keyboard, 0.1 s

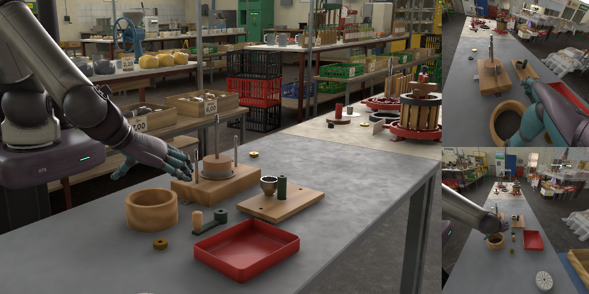R -155 339 936, -8 90 43, 98 0 19, 96, tips 15 -30 112, 21 125 111, 4 126 112, -12 125 110, -29 117 92. Base. Camera 446, 0 28 96, 100 1 0

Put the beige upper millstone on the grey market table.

> d10 r21 w13 k1 q6 thumb 0 -1 -1
